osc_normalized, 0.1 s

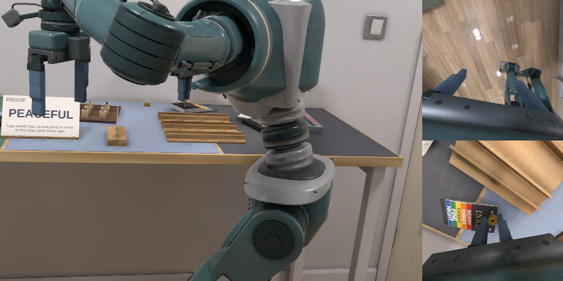R 409 -533 877, -1 0 -100, 24 97 0, 21. L 276 366 1044, 0 0 -100, 0 -100 0, 110. Base. Camera -255 1132 1264, 30 -91 -29, -94 -34 8

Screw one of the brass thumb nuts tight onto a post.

[-0.014, -0.002, -0.014, 0.000, 0.000, 0.000, 1.00, 0.000, 0.000, 0.000, 0.000, 0.000, 0.000, -1.00, 0.000, 0.000, 0.000]
